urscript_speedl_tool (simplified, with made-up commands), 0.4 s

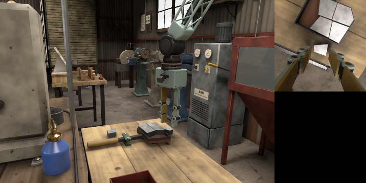R 151 346 879, 0 100 0, -60 0 80, 54. Base. Camera 413, 0 23 97, 100 -1 0

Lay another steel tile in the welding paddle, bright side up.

speedl(in_tool([-0.001, -0.002, 0.057, 0.00, 0.00, 0.00]), a=5)
rq_move(177)
set_base([0.000, 0.000, 0.000])
